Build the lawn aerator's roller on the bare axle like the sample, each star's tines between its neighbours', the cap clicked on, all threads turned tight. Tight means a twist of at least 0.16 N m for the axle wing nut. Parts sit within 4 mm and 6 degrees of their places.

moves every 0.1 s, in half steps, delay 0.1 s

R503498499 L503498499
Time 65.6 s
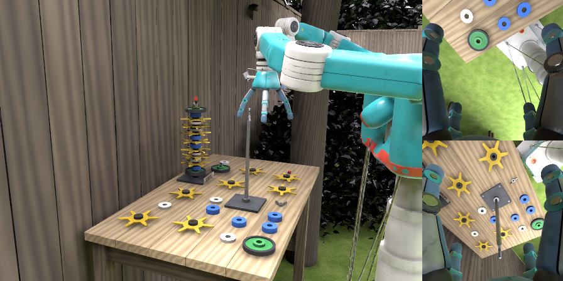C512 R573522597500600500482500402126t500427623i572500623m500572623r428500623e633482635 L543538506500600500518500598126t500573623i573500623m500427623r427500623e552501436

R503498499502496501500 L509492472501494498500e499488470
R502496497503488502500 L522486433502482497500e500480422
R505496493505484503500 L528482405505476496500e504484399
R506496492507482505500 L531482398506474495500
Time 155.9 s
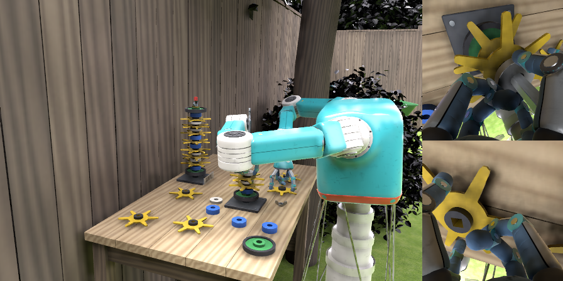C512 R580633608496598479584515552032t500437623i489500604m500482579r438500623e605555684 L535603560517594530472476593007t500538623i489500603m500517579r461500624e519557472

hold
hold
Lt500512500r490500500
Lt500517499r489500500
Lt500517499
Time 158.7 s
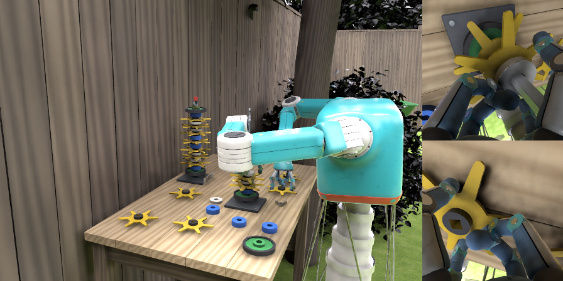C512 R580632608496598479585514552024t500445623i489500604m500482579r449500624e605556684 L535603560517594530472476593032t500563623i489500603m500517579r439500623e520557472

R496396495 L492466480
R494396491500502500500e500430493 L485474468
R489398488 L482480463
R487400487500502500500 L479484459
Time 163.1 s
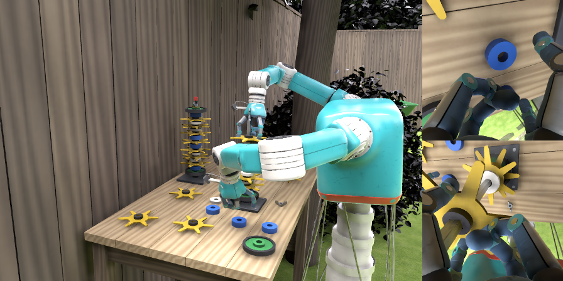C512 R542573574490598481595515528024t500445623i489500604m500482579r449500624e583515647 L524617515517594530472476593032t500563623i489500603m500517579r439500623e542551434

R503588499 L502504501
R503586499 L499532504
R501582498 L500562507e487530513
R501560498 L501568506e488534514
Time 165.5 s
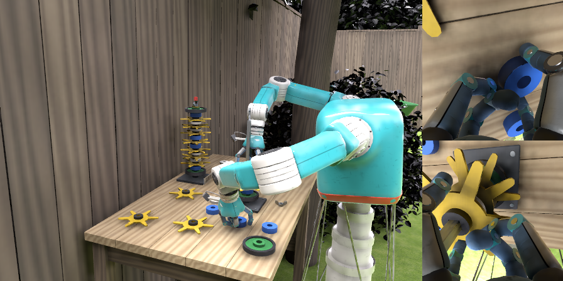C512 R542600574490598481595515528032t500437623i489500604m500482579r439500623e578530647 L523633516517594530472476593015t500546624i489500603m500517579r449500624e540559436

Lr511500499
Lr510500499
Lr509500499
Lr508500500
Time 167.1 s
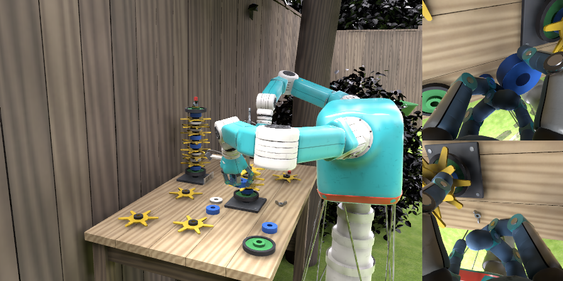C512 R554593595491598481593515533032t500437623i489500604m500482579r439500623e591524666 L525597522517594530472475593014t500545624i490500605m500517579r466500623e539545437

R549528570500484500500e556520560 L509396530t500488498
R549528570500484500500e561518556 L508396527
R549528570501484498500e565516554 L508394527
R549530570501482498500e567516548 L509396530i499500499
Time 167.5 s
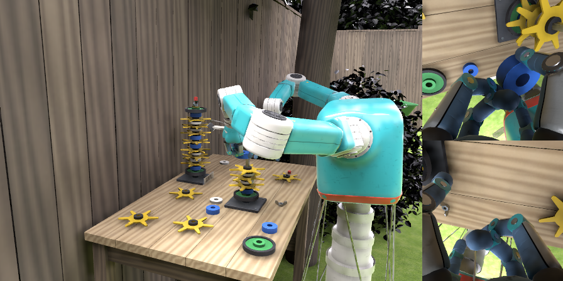C512 R565600611493598480588515544032t500437623i489500604m500482579r439500623e604528680 L527574528517594530472476593011t500542623i489500603m500517579r465500624e535539442

R549528570500482500500 L509398530i498500499r508500498
R550528568500484500500 L507396532t500492499
R550528568500484500500 L511396537
R548528569500482500500 L512402542
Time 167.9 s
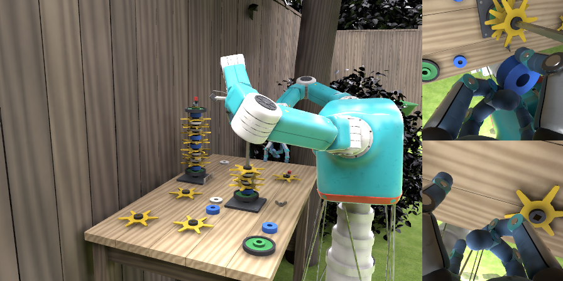C512 R576607627496598479582515555032t500437623i489500604m500482579r439500623e620532690 L529551535517594530472476593011t500542623i488500603m500517579r464500624e530532452

R549528570500482500500 L514410553i500500499
R549528570500484500500 L518420566e485450582
R549528570500484500500 L522444581i501500500
R545526565500484500500 L525468585
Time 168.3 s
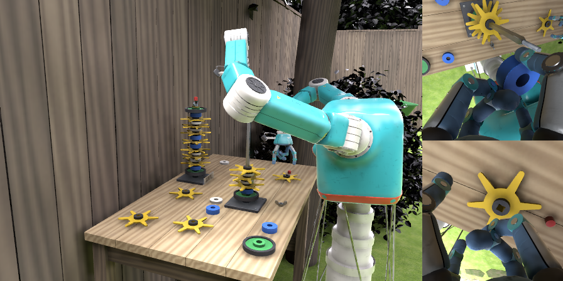C512 R587614642499598479574515565032t500437623i489500604m500482579r439500623e638534695 L532533548517594530472476593011t500542623i488500603m500517579r464500623e525522469

R527514538500490500500 L518486556
R509502511
hold
Li499500501
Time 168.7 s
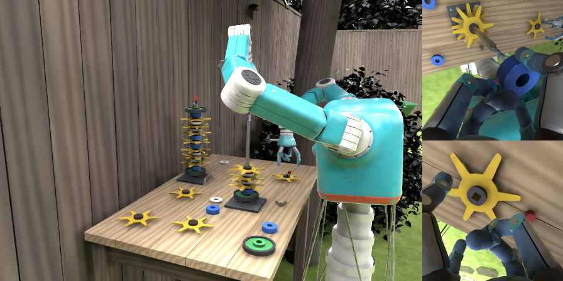C512 R592617649500598479570515570032t500437623i489500604m500482579r439500623e648534696 L535531558517594530472476593011t500542623i489500603m500517579r464500623e524518481

R502498501 L502500501
L502512501
L502524501
L502528501
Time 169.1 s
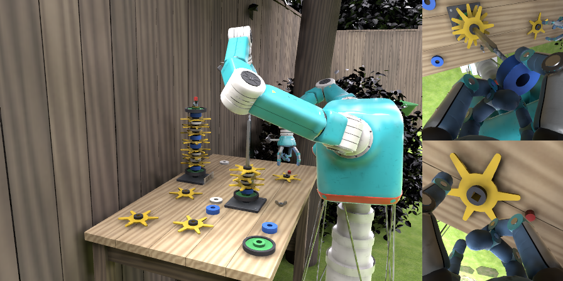C512 R592617650500598479570515570032t500437623i489500604m500482579r439500623e648534696 L535533558517594530472476593011t500542623i488500604m500517579r464500623e524519480

L503528499
L501530498
L501530498
L501532498
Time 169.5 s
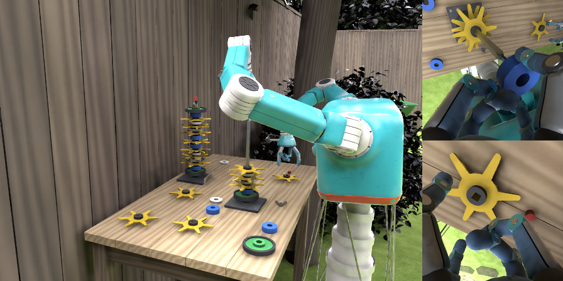C512 R592617650500598479570515570032t500437623i489500604m500482579r439500623e648534696 L535540558517594530472476593011t500542623i488500604m500517579r464500623e523522479

L502534501
L502540501
L503542499
L501546498
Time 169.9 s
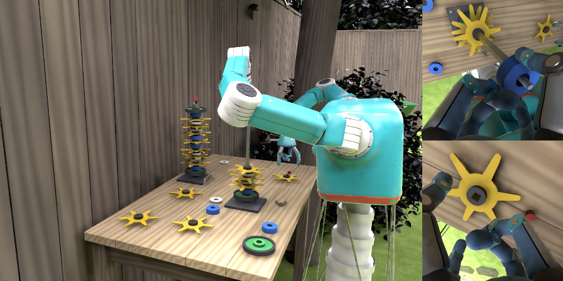C512 R592617650500598479570515570032t500437623i489500604m500482579r439500623e648534696 L535549559517594530472476593011t500542623i488500604m500517579r464500623e522527477

L501550498
L501562498
L501572498
L501576498
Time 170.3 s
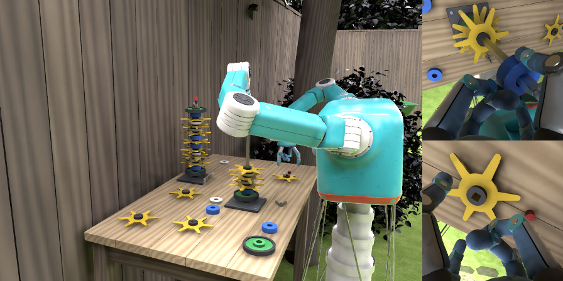C512 R592617650500598479570515570032t500437623i489500604m500482579r439500623e648534696 L535562559517594530472476593011t500542623i488500604m500517579r464500623e521533474

L502576501
L502576501e498530492
R500504500 L501576498e500532490
R496534502e480510501 L501576498
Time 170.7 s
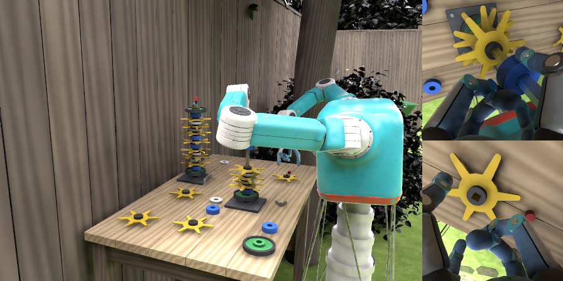C512 R592617650500598479570515570032t500437623i489500604m500482579r439500623e648534696 L535579559517594530472476593011t500542623i488500604m500517579r464500623e520541472

R493566503500498500500 L503574499
R493570503 L500554500
R500558500 L500532500
R503532499502500501500 L503514499
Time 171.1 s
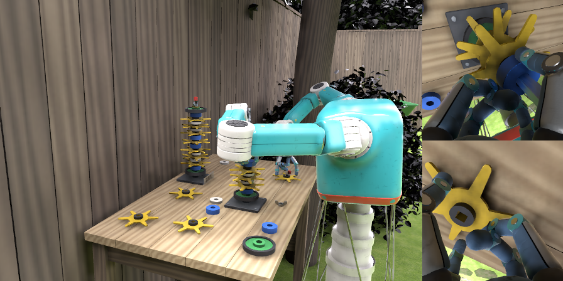C512 R591630650501598479569515570032t500437623i489500604m500482579r439500623e642539696 L534594559517594530472476593011t500542623i488500604m500517579r464500623e519549471

hold
Li501500499
Li502500500
Lt500511500i503500500r491500500
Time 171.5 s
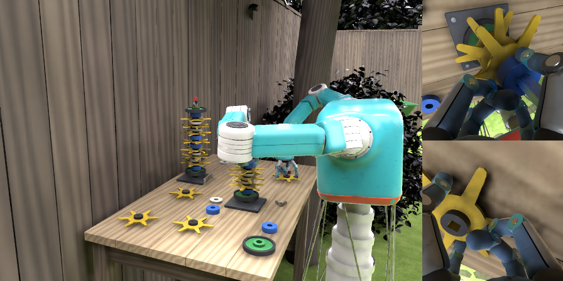C512 R591633650500598479569515571032t500437623i489500604m500482579r439500623e641542697 L534595559517594530472475593011t500542623i488500603m500517579r465500623e520550471

Lt500517499r489500501
Lt500517499i501500500
Lt500515498i499500500r489500500
Lt500507500r489500500
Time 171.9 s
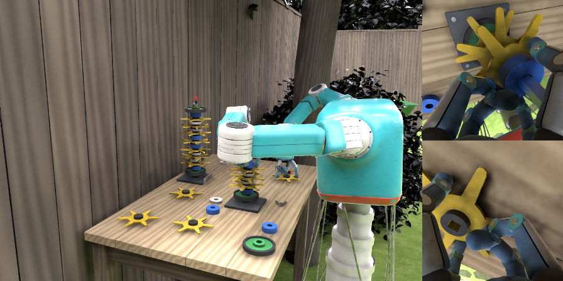C512 R591633650500598480569515571032t500437623i489500604m500482579r439500623e641542697 L535595559517594530472476593027t500558623i490500603m500517579r455500624e519551471

Lr489500499
Lt500501501i499500499r490500499
Lr492500499
hold
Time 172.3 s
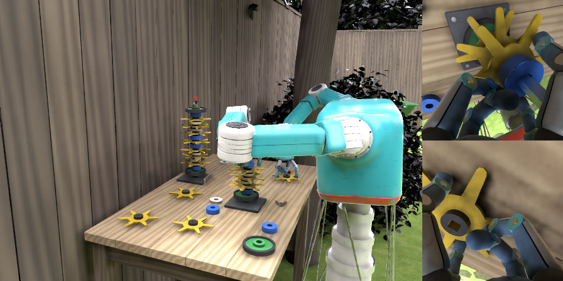C512 R591633650500598480569515571032t500437623i489500604m500482579r439500623e641542697 L535595559517594530472476593032t500563623i489500604m500517579r443500623e519550471

Li499500500
Lt500499500
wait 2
Rt500510500r511500501
hold
Rr511500501
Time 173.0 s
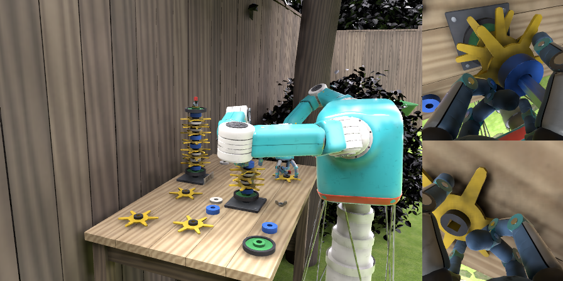C512 R591633650500598480569515571028t500442623i489500604m500482579r443500623e641542697 L535595559517594530472476593032t500562623i489500604m500517579r439500623e519550471

Rt500504500r511500500
Rt500505500r511500500
Rt500506500
Rt500507500
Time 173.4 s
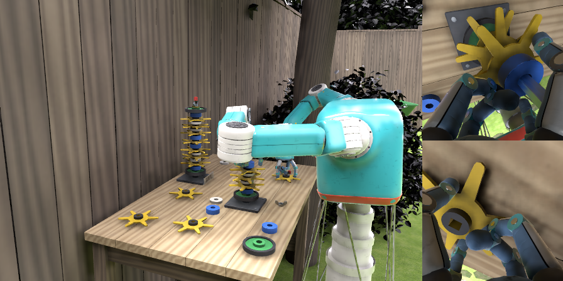C512 R591633650500598480569515571024t500445623i489500604m500482579r448500623e641542697 L535595559517594530472476593032t500562623i489500604m500517579r439500623e519550471

Rt500508500
hold
Rt500508501
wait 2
R499452497 L497476493
R497408493 L492458483
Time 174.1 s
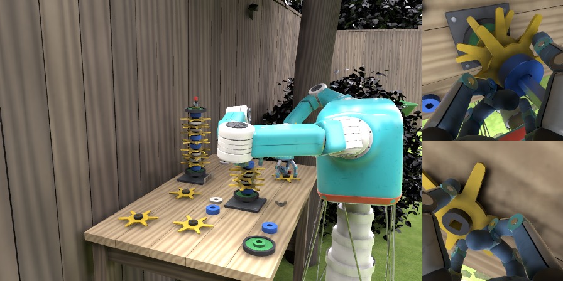C512 R591633650500598480569515571023t500446623i489500604m500482579r448500623e641542697 L535595559517594530472476593032t500562623i489500604m500517579r439500623e519550471

R489390480 L482460463
R481396468500498500500e492456490 L473472448
R473404458 L467482441500502500500
R471406454 L466486440500504500500
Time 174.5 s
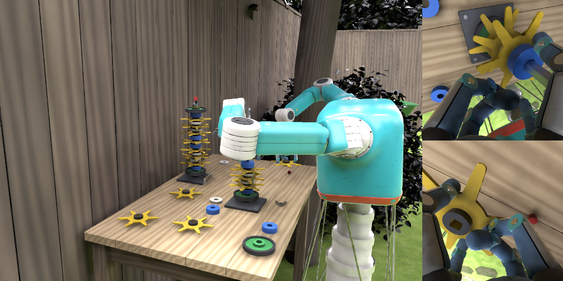C512 R588612646500598480569515571023t500446624i489500604m500482579r448500623e644532695 L530588552517594530472476593032t500562623i489500604m500517579r439500623e522546464

R471406454500498500500 L466494440500508500500
R469406453 L466502440498512499500
R469408453500498500500 L466510440498516499500
R468408454 L465514442499518502500
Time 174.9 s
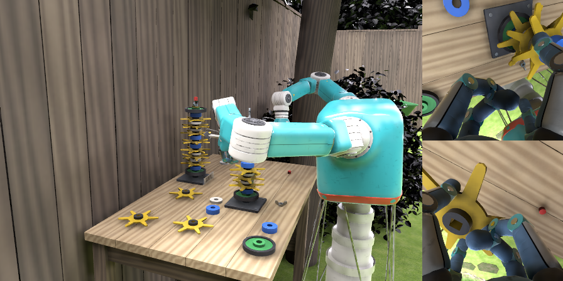C512 R581592636500598480568515572023t500446624i489500604m500482579r448500623e636525692 L523587539519594529477476594032t500562623i489500604m500517579r439500623e527545453

R468408454498498499500e456458472 L467516441499520502500
R469406453 L467518441500520500500
R469406453500498500500 L473520443500522500500
R471408454 L481522446500522500500
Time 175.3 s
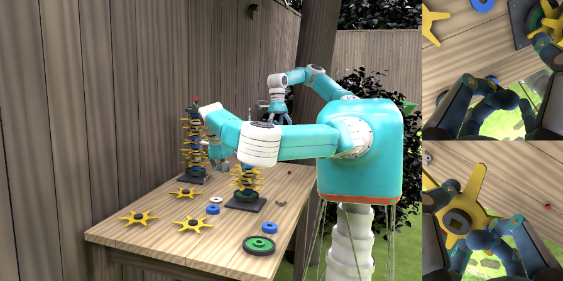C512 R574571625501598479567515573023t500446624i489500604m500482579r448500623e626516687 L515591526523594525491476597032t500562623i489500604m500517579r439500623e532546446

R469408453500498500500 L495526451500524500500
R469410450 L509528458500524500500
R467412446500498500500e457456446 L524532465500524500500
R463418441 L537534474499524502500
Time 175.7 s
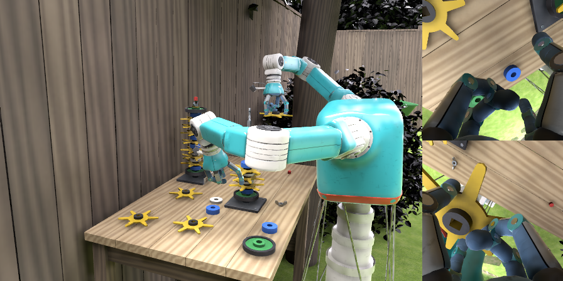C512 R567552615502598480566514574023t500446624i489500604m500482579r448500623e616508678 L513597515527594521509476597032t500562623i489500604m500517579r439500623e535547441

R457426435499498502500 L548534482499524502500
R454434430499498502500 L555534487500522500500
R449446422500496500500 L559534495500520500500
R448458416 L562532498500518500500
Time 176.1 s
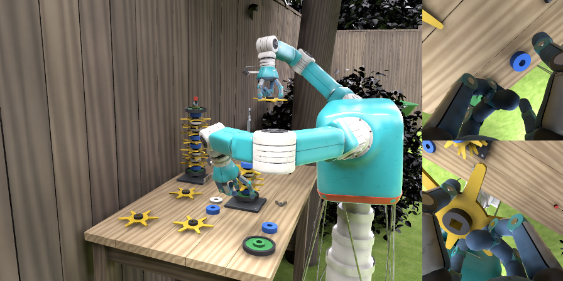C512 R557536601502598479565515575023t500446624i489500604m500482579r448500623e605500663 L523605510530594516526476594032t500562623i489500604m500517579r439500623e539548437

R445470414499498502500 L562530498500518500500
R443478413499496502500e454494401 L562528501501518498500e502504497
R442488412e457500393 L564528502501518498500
R445496417499498502500e463508398 L558526501500516500500
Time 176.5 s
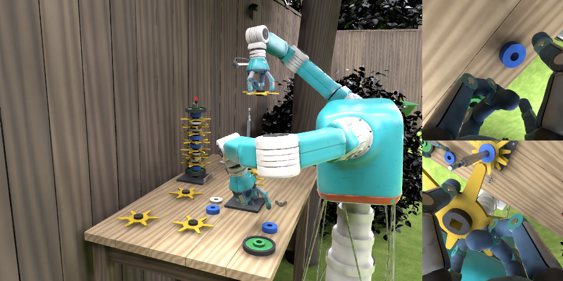C512 R545529582503598480563514577023t500446624i489500604m500482579r448500623e593498642 L536613510532594511539476589032t500562623i489500604m500517579r439500623e540550436

R469498450 L536516500500510500500
R491498484
L503496502
R502496501
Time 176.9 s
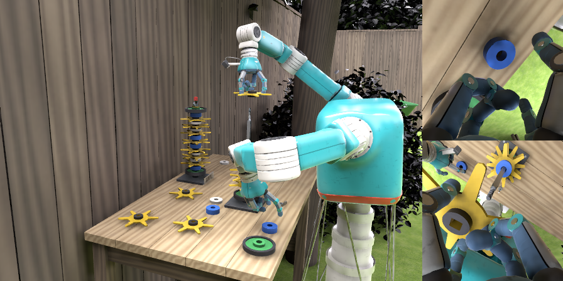C512 R537529570503598480562514577023t500446624i489500604m500482579r448500623e588499627 L544617510533594509546476585032t500562623i489500604m500517579r439500623e540551436

R501500503
R499514519500506500500
R498532535500510500500
R498534528
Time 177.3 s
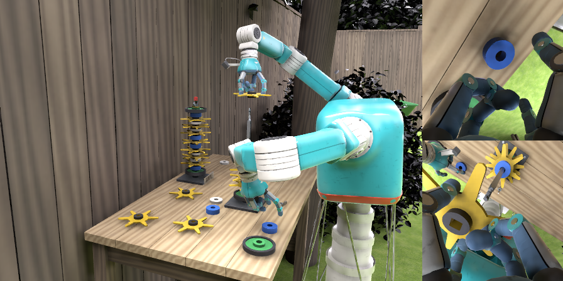C512 R537531572502598480563514576023t500446624i489500604m500482579r448500623e588499629 L544617510533594509546476585032t500562623i489500604m500517579r439500623e540551436

R502530508500502500500
R502528497
R501530498
R502532501
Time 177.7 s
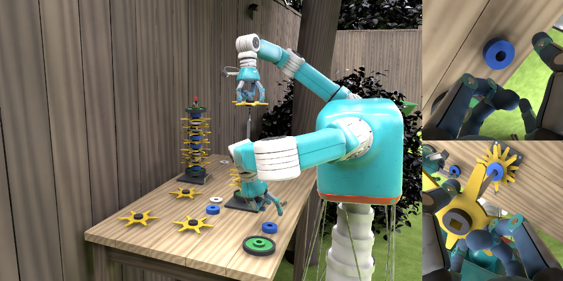C512 R537539575502598480565514574023t500446624i489500604m500482579r448500623e587502635 L544617510533594509546476585032t500562623i489500604m500517579r439500623e540551436

R503534499
R503538499
R501540498
R501544498
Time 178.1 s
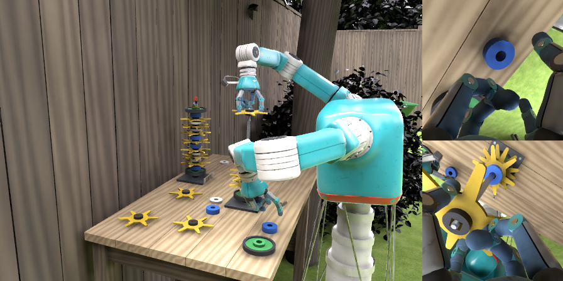C512 R537547575502598480565514574023t500446624i489500604m500482579r448500623e586505638 L544617510533594509546476585032t500562623i489500604m500517579r439500623e540551436

R503552499
R502568501
R500582500
R501588498e486532510
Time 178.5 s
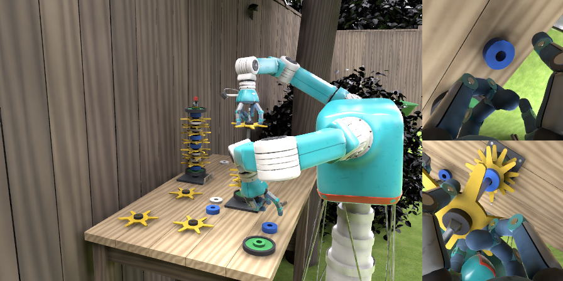C512 R537560575502598480565514574023t500446624i489500604m500482579r448500623e584510641 L544617510533594509546476585032t500562623i489500604m500517579r439500623e540551436

R503590499 L503504499
R503590499 L502534504
R500584500 L500564507
R500560500 L498568506
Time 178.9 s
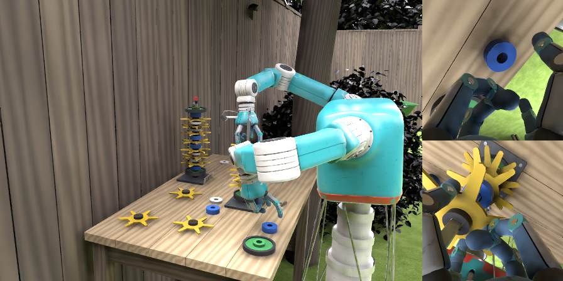C512 R537581575502598480565514574023t500446624i489500604m500482579r448500623e580518643 L544620511533594509546476585032t500562623i489500604m500517579r439500623e539554436

R503536499 L501558503
R503512499 L503532499
hold
hold
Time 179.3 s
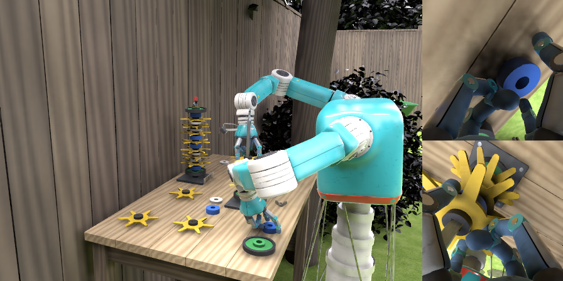C512 R537590575502598480565514574023t500446624i489500604m500482579r447500623e578523643 L544633512533594509546476585031t500562623i488500602m500518578r439500623e538562438

hold
Rt500492500r494500500
Rt500490499r491500499
Rt500487498r489500498
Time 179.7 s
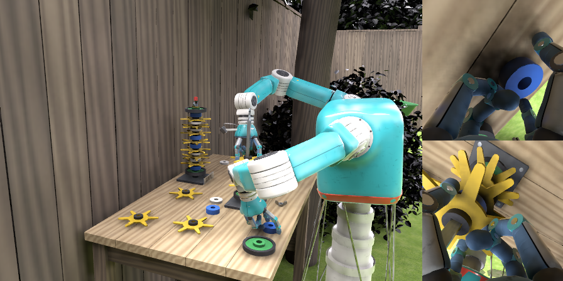C512 R537591575502598480565514574026t500443624i489500604m500482579r446500624e578523643 L544633511533594509546476586031t500562623i488500604m500517578r439500623e538562438

R501500498t500490498r492500499
Rt500497500r497500500
Rt500502501r500500501
Rt500504501i499500499r502500501
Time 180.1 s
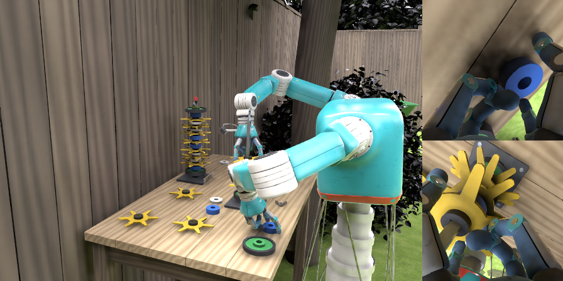C512 R537591575502598480565514574036t500433622i489500604m500482579r437500623e578523643 L544633511533594509546476586031t500562623i488500604m500517578r439500623e538562438

Ri499500498
Rt500502500
Ri498500497
Ri499500499
Ri499500500
Ri500500501 Lt500490501r507500501
Lt500483501r511500501
Lt500484501r511500501
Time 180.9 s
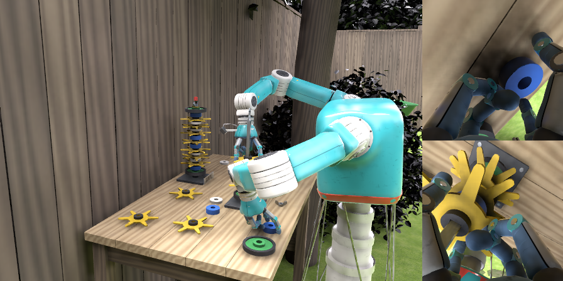C512 R537591575502598480565514574032t500437623i488500603m500482579r439500623e578523643 L544633511533594509546476586030t500561623i488500604m500517578r440500623e538562438

Ri500500499 Lt500487499r511500501
Lr511500500
Ri500500498 Lr511500500
Ri500500499 Lr511500500
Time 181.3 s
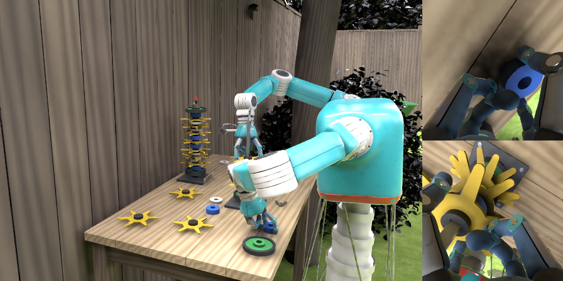C512 R537591575502598480565514574032t500437623i489500603m500482579r439500623e578523643 L544633511533594509546476586012t500543624i488500604m500517578r453500624e538562438

Lr511500499
Ri500500501 Lt500498500r511500499
Lt500496500r511500499
Lt500493499r511500498
